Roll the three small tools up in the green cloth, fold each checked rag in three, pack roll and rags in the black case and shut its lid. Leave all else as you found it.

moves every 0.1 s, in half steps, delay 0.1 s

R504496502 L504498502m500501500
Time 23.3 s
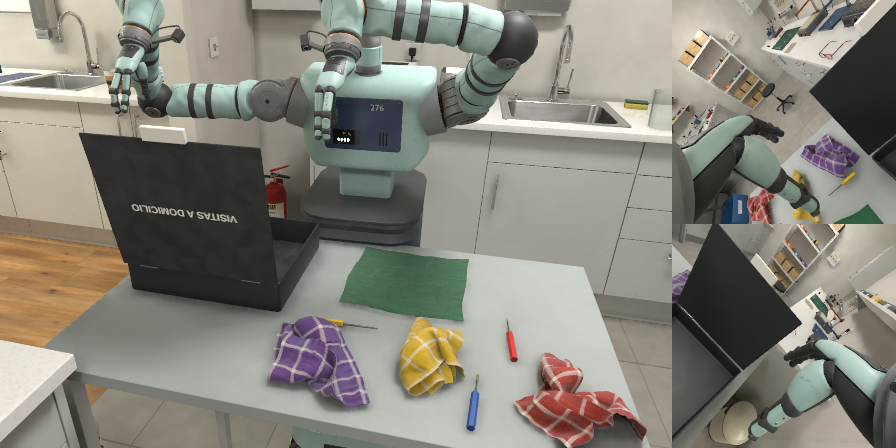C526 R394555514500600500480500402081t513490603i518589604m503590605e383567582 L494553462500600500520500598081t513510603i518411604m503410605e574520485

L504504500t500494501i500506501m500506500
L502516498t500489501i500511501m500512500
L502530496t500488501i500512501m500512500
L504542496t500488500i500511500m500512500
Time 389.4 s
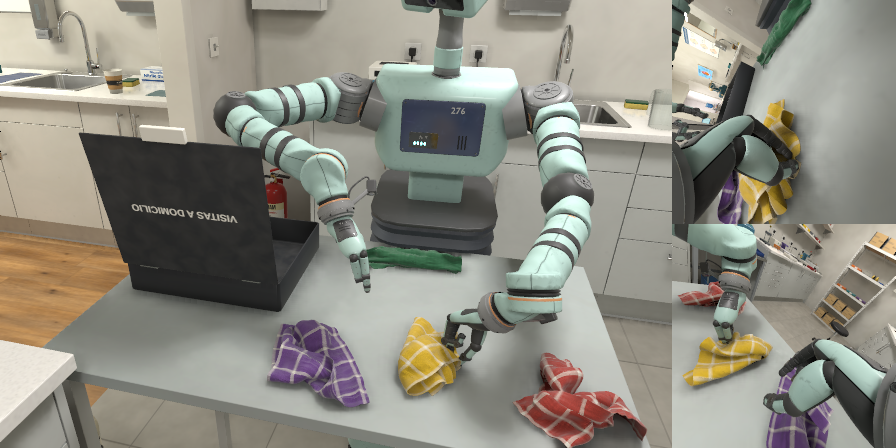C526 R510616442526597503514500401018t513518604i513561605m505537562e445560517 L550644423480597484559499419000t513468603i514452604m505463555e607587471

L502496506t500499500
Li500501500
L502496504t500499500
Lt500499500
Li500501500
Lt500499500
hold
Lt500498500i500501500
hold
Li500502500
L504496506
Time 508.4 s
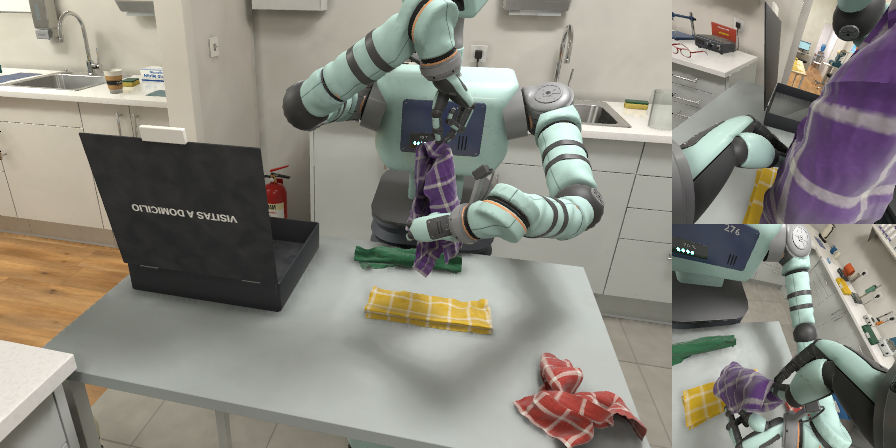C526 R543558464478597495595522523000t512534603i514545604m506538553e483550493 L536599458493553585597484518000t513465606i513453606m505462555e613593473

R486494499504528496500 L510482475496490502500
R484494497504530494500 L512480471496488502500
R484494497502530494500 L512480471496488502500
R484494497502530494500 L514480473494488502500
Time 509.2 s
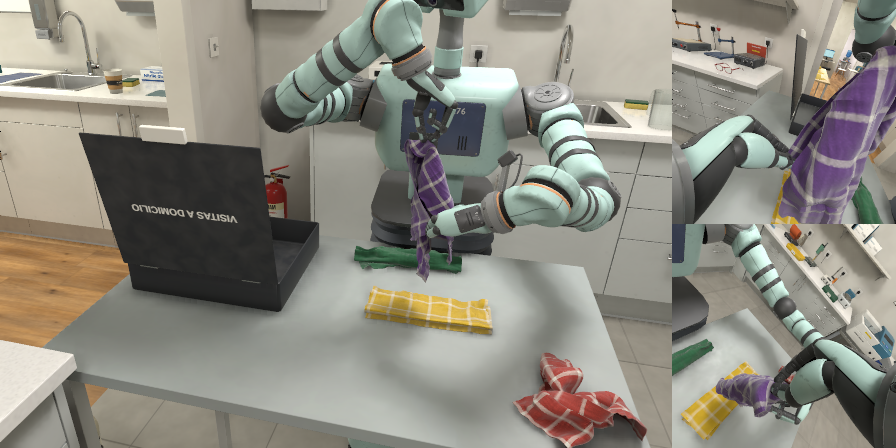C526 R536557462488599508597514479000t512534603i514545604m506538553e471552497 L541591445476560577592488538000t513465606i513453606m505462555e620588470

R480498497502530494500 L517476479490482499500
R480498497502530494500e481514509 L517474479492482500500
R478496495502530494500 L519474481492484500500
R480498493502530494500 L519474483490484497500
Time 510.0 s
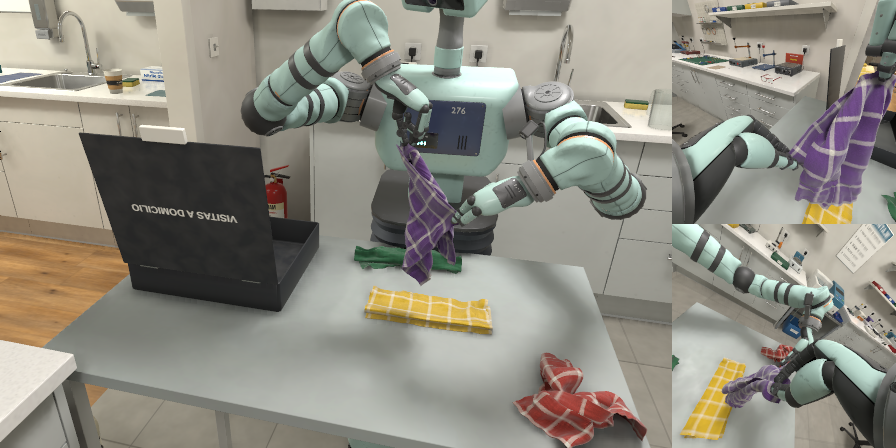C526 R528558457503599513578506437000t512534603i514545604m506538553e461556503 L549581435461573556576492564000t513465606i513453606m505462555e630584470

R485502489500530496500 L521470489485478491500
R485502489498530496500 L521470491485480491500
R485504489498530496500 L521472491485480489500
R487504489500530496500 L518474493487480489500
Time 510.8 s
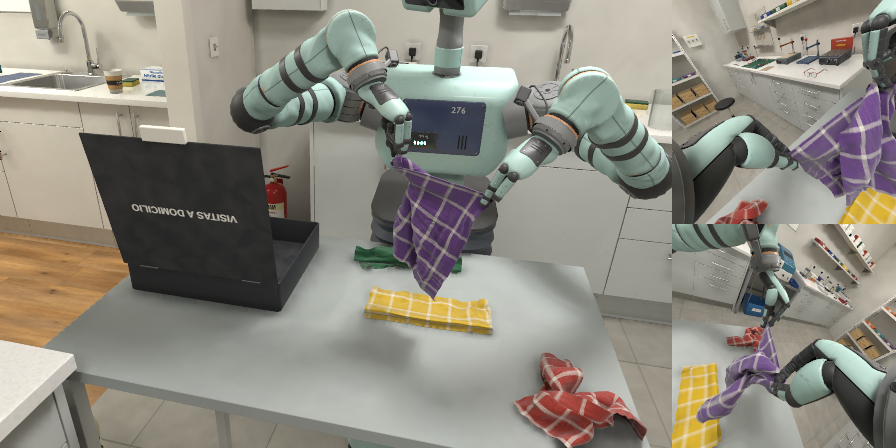C526 R522561450514599509541502409000t512534603i514545604m506538553e456555507 L557571431462589526551497586000t513465606i513453606m505462555e640573470

R497506484496532498500 L514478505489482487500
R497506484496530498500 L514480505491482485500
R497504486498530498500 L512480505491482485500
R497506488498530500500 L510482505491482487500
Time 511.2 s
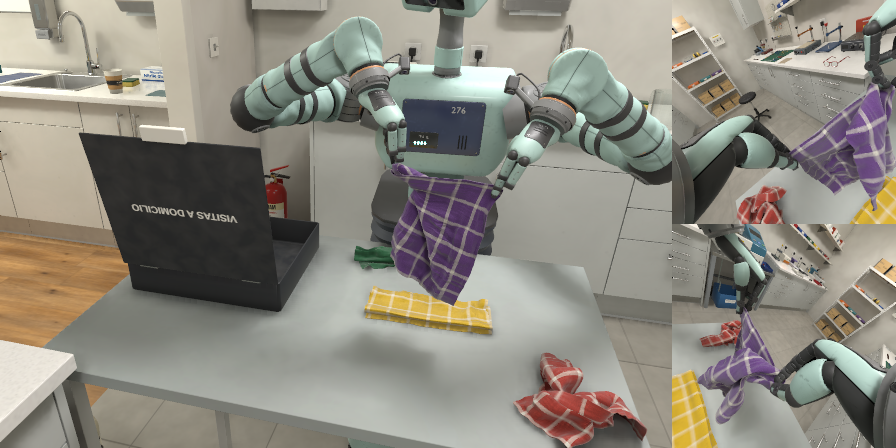C526 R522563446517599503517500402000t513534603i514545604m506538553e456554506 L560567431469594514538499593000t513465606i513453606m505462554e642566469

R497506488498530500500 L508482506493484488500
R499504488500532500500 L506484506495486486500
R499504490500530500500 L504488506497486486500
R500504492498526500500 L502490506497488490500
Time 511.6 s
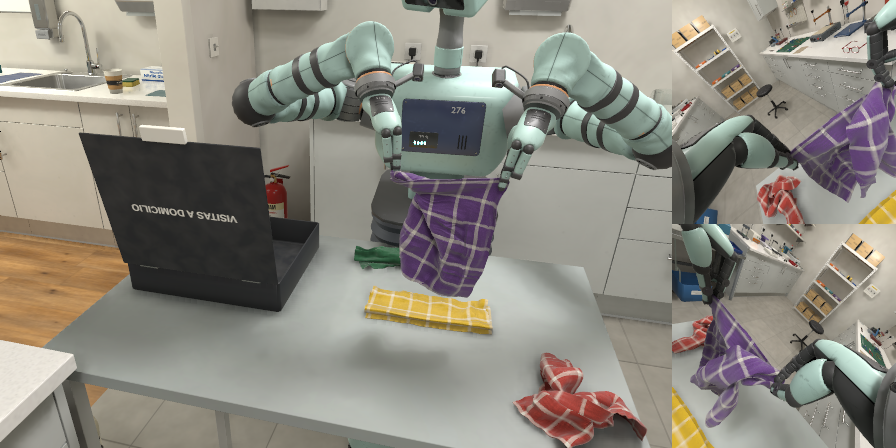C526 R521565443517598499494500400000t513533603i514545604m506538553e458551506 L562565431478597507526499596000t513465606i513453606m505462554e641558469

R500504494498522500500 L502490506496490492500
R500502498500516500500 L502492506498492492500
R500498500500512500500 L500492506498496494500
R500498500
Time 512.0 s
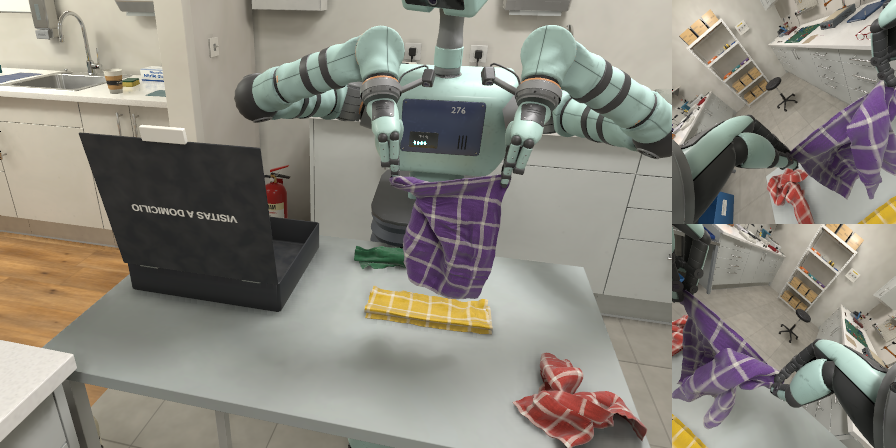C526 R521566441517598496480500402000t513534603i514545604m506538553e459549505 L562564432483599504521500598000t513465606i513453606m505462554e639554469

hold
hold
hold
hold
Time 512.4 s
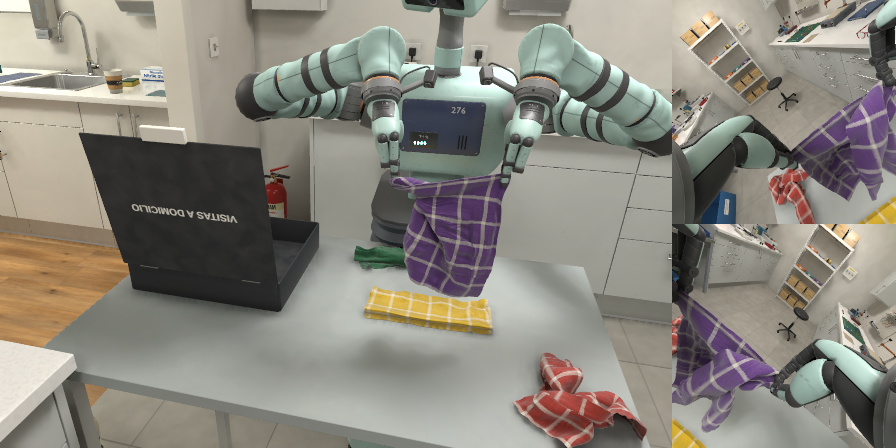C526 R521566441517598496480499402000t513534603i514545604m506538553e459549505 L562564432483599503521500598000t513465606i513453606m505462554e639554469

hold
hold
hold
hold
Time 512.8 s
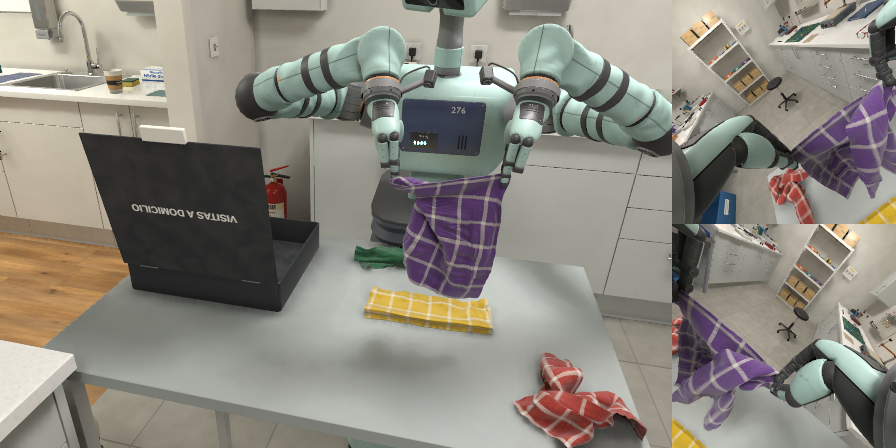C526 R521566441517598496480499402000t513534603i514545604m506538553e459549505 L562564432483599503521500598000t513465606i513453606m505462554e639554469

hold
hold
hold
hold
hold
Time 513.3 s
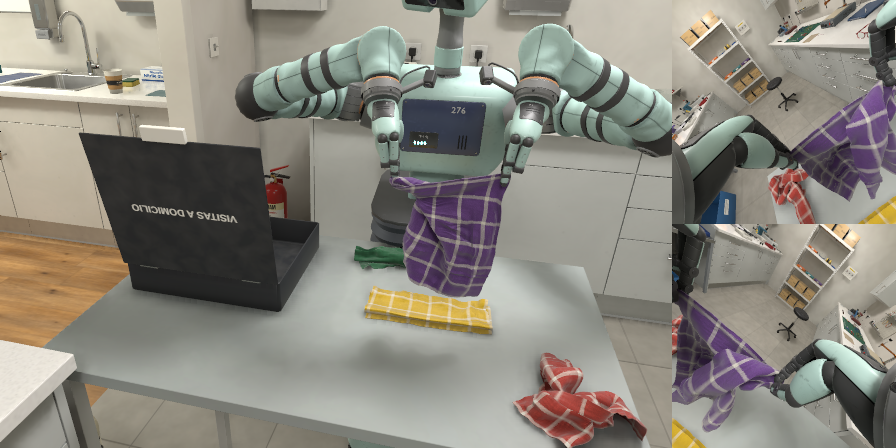C526 R521566441517598496480499402000t513534603i514545604m506538553e459549505 L562564432483599504521500598000t513465606i513453606m505462554e639554469

hold
hold
Rt501506498
Rt501501500i500500499m500500502
Rt500493501i499507501m500499506
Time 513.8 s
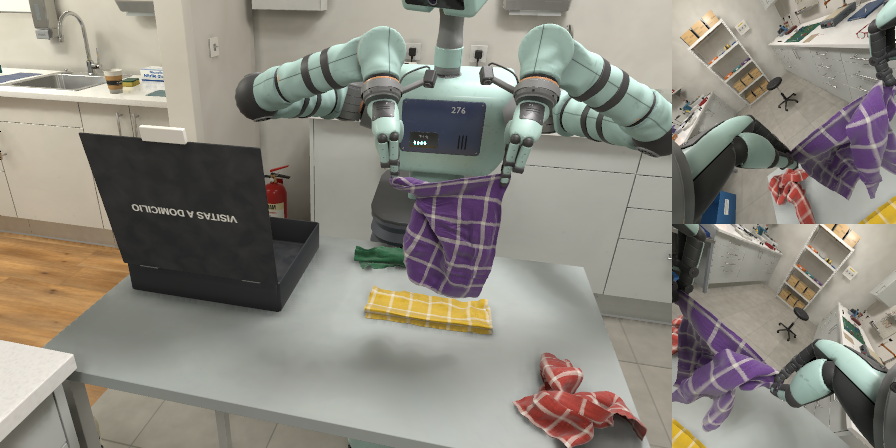C526 R521566441517598496480499402000t512533603i514545604m506538553e459549505 L562564432483599503521500598000t513465606i513453606m505462554e639554469

Rt500489501i498511501m500499508
Rt500489501
Rt500494501i499505501m500500504
hold
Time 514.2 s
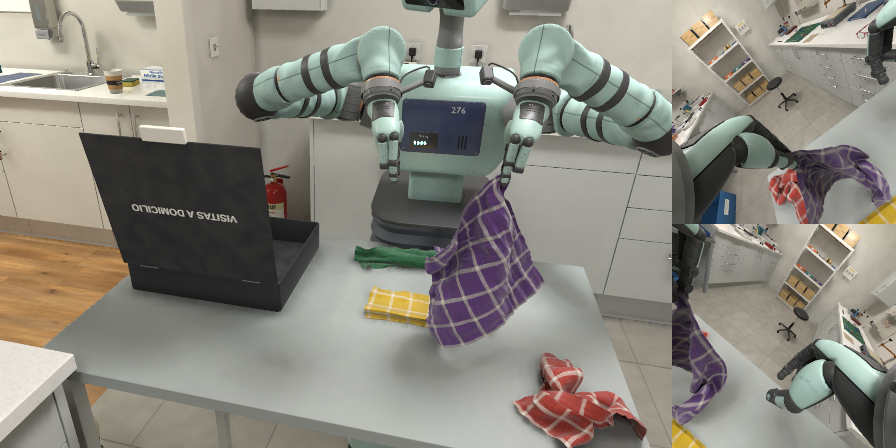C526 R521566441517598496480499402011t512523604i513556605m506537561e459549505 L562564432483599503521500598000t513465606i513453606m505462554e639554469

hold
hold
hold
R500496504
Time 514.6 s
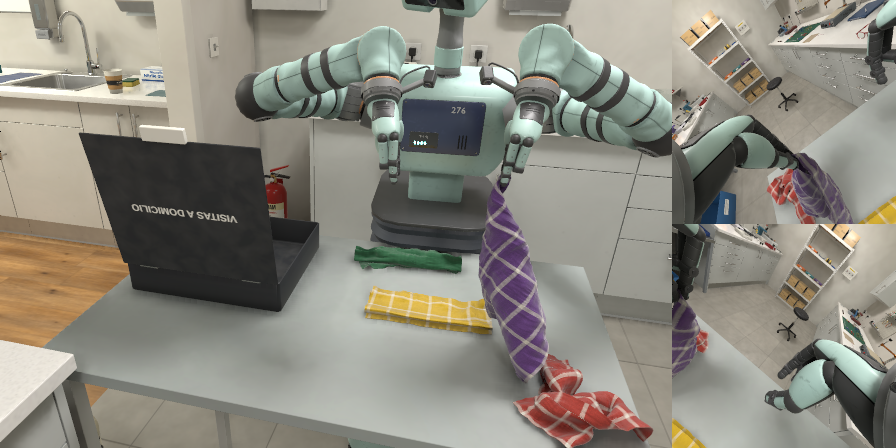C526 R521566441517598496480499402012t513522605i512557605m506537562e459549505 L562564432483599503521500598000t513465606i513453606m505462554e639554469

R500494504
hold
hold
hold
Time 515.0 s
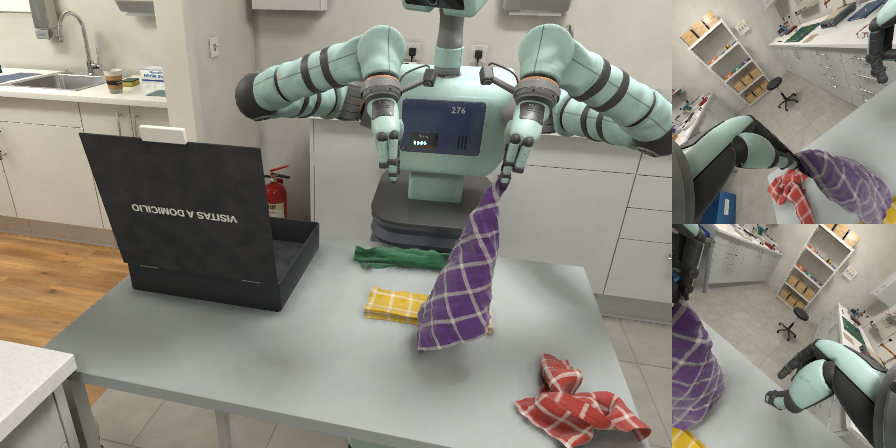C526 R521565441517598496480499402012t513522605i512557605m506537562e459549505 L562564432483599503521500598000t513465606i513453606m505462554e639554469

hold
R502496502
hold
hold
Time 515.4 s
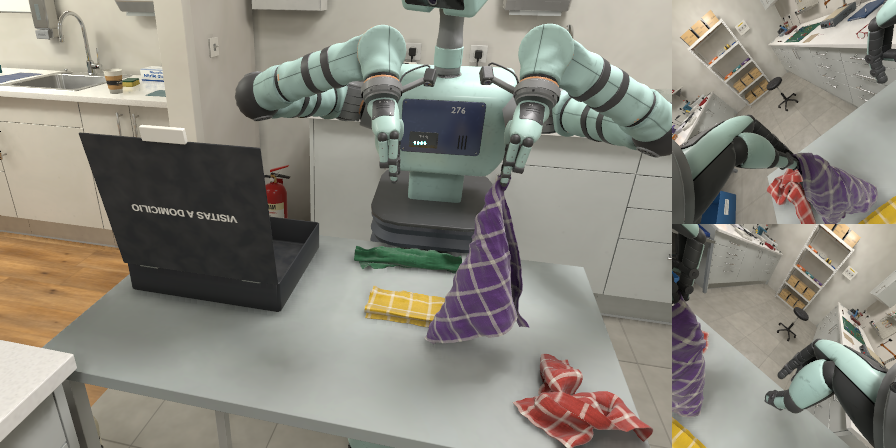C526 R521565441517598496480499402012t513522605i512557605m506537562e460549505 L562564432483599504521500598000t513465606i513453606m505462554e639554469

hold
hold
hold
hold
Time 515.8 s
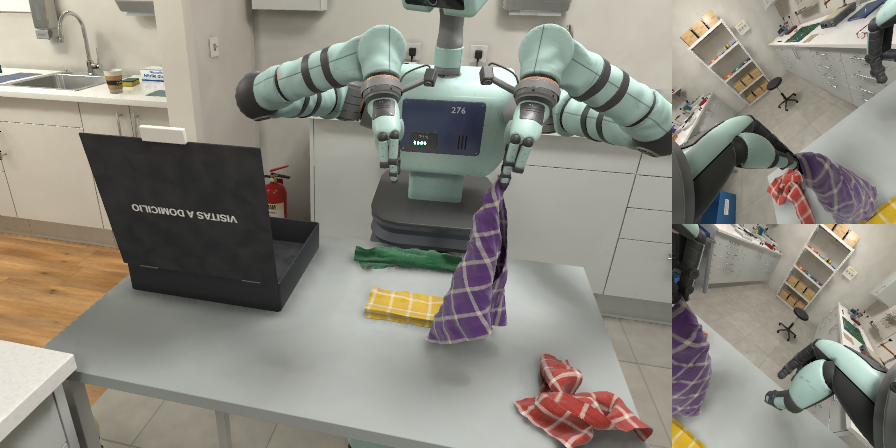C526 R521565441517598496480499402012t513522605i512557605m506537562e460549505 L562564432483599503521500598000t513465606i513453606m505462554e639554469

R502500504500500496500 L500492506
R502504504498500492500 L498488508500500498500
R500510506497500488500 L495486510498500494500
R499516510497500486500 L493484512498500494500
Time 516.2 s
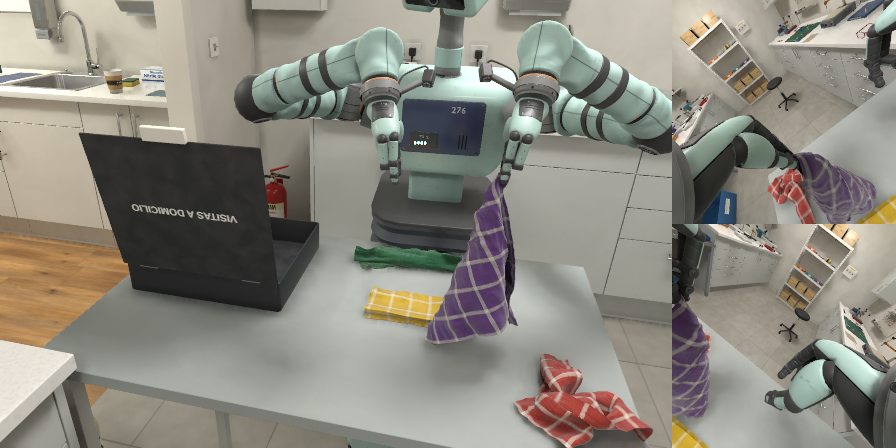C526 R522567441523597495480500402012t513522605i512557605m506537562e458551506 L562562433485599503521500598000t513465606i513453606m505462554e638552469

R495520512495500482500 L493484514498500494500
R491526514495500476500 L495484512e486492497
R489528513496500474500 L495484512500500496500e486494497
R489530511495500476500 L495486510498500496500
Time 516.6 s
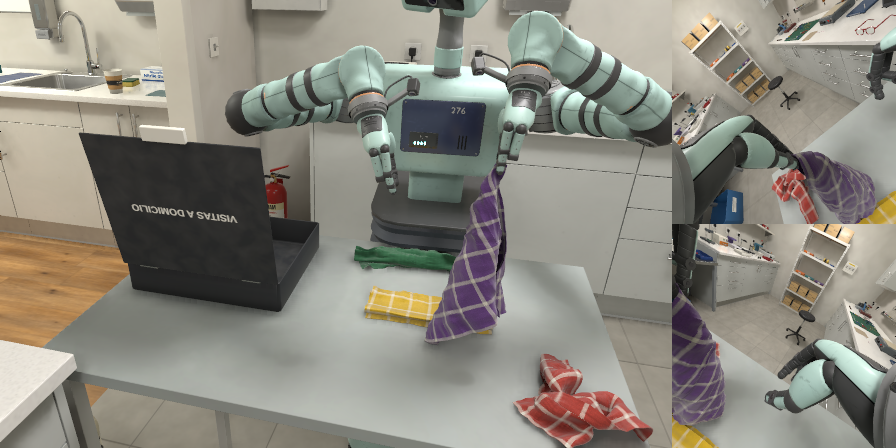C526 R520573444539592492479500402012t513522605i512557605m506537562e451561511 L560559435489599503521500598000t513465606i513453606m505462554e636549468

R491530514495500476500e476560529 L495486510498500496500
R493532514493500476500 L497488512500500496500
R501534512493500476500 L497490512
R507536510495500476500 L499494512500500498500
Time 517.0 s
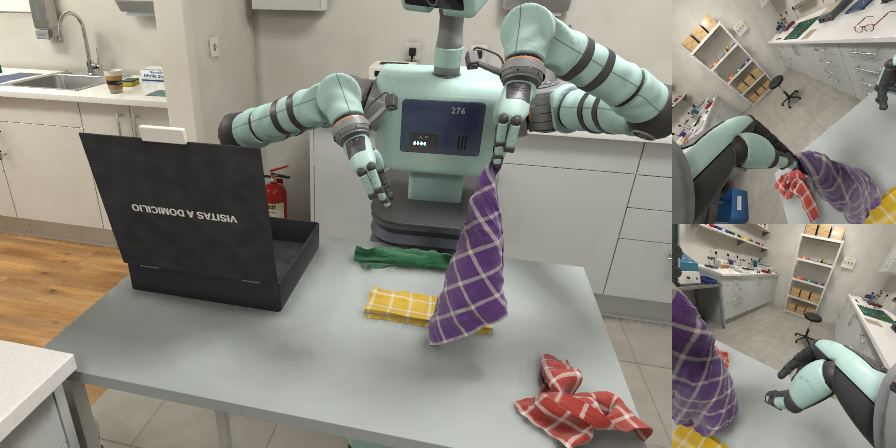C526 R520580446555582488479499402012t513522605i512557605m506537562e446573518 L559557437491600502521500598000t513465606i513453606m505462554e635546469

R509538511495500476500 L499494510498500498500
R511538511495500476500 L499494510498500498500
R513538511495500476500 L499494512
R511536511495500476500 L499494512500500498500
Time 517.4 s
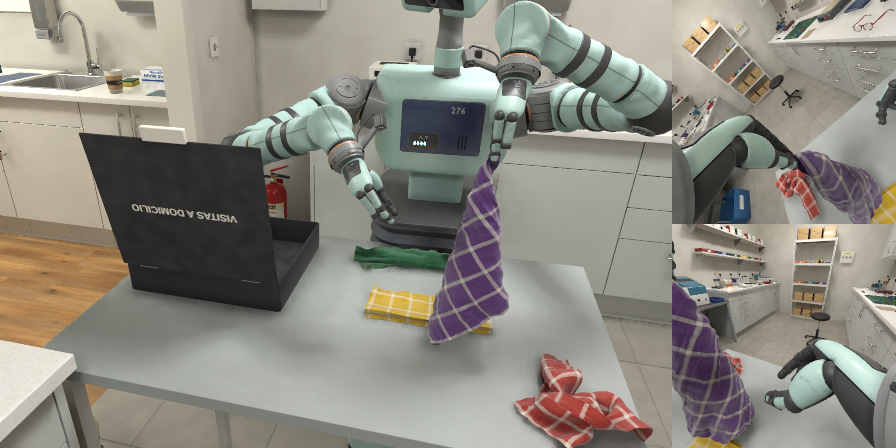C526 R522589448570570485479500402012t513522605i512557605m506537562e445586524 L559557439493600501521500598000t513465606i513453606m505462554e634544469

R511532511495498478500 L499494510
R510526509495500482500 L500494508500500498500
R508518506497500488500 L500496506
R506512506498500492500 L500496506
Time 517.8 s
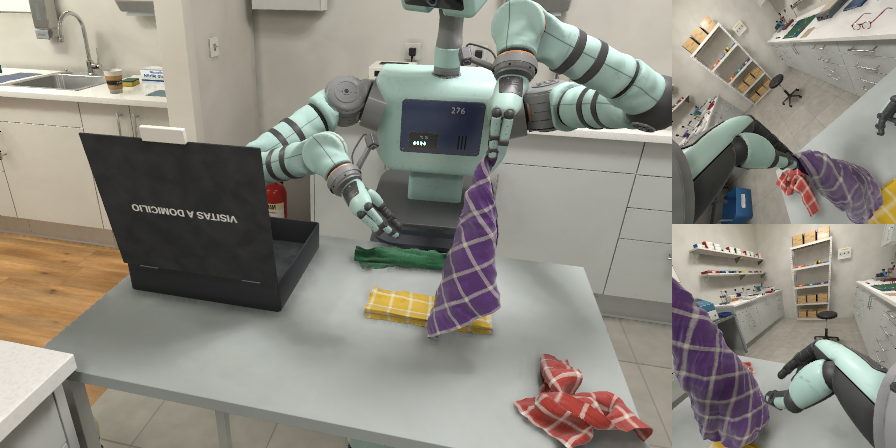C526 R524595449579559484480500402012t513522605i512556605m506537562e446596530 L558556440495600501521500598000t513465606i513453606m505462554e634543469

hold
hold
hold
hold
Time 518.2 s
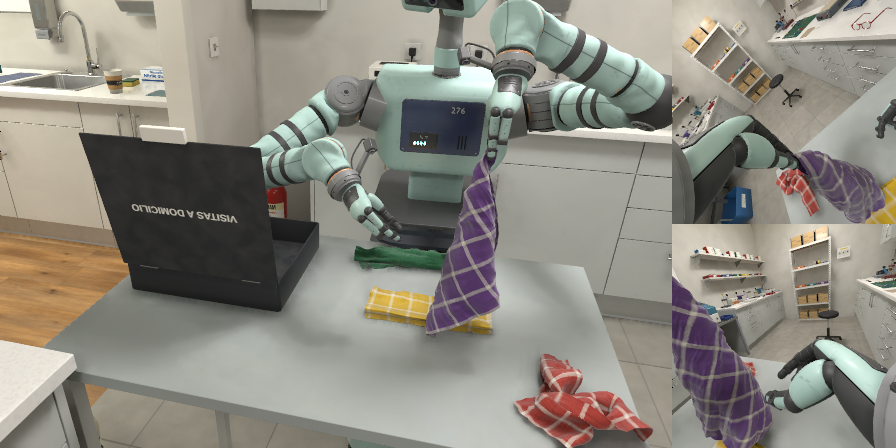C526 R525596449580558483479500402012t513522605i512556605m506537562e446598530 L558556440495600501521500598000t513465606i513453606m505462554e634542469

hold
hold
hold
hold
